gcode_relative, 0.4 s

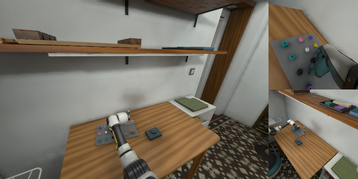R 674 -170 5, 0 1 -100, 95 30 1, 11, tips 17 28 106, 17 66 107, 6 44 74, -10 40 66, -21 39 59. Base. Camera 105 -46 628, 80 -44 -40, -47 -88 3

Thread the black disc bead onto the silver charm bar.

G91 G1 X0.0 Y0.0 Z0.0 A0.0 B0.0 C0.0 S8.1
M100 (thumb) -0.1 1.3 -0.5
M100 (index) 0.6 -2.9 -0.8
M100 (middle) 0.0 0.0 -1.0
M100 (ring) 0.0 -0.1 -1.0
